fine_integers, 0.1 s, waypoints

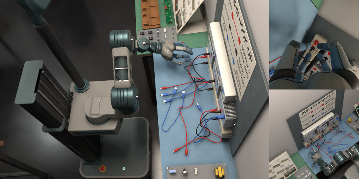R 544 318 113, 93 -6 -36, 34 -26 90, 33, tips 0 -26 158, 26 0 157, 0 26 157, -26 0 158. Base. Camera 469 -580 1377, -15 48 -87, 99 3 -16
54425,31778,11324,17137,12625,11145,3271,0,-2588,15774,2610,0,15738,0,2583,15745,-2602,0,15759,0,0,0

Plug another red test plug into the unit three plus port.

52150,31397,12169,16612,13940,9885,3296,0,-2581,15776,2644,0,15734,0,2564,15723,-2611,0,15755,23,-1,-8
